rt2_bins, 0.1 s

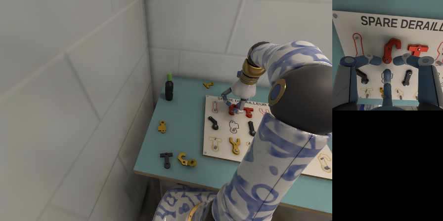R 473 -152 1024, 1 1 -100, -62 -79 -1, 27, tips 0 -23 132, 19 11 132, -18 10 132. Base. Camera 19 151 1509, 67 0 -74, -1 -100 0

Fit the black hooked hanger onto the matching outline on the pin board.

0 140 125 134 128 124 158 155 128 124 132 131 130 133 124 130 133 128 128 128
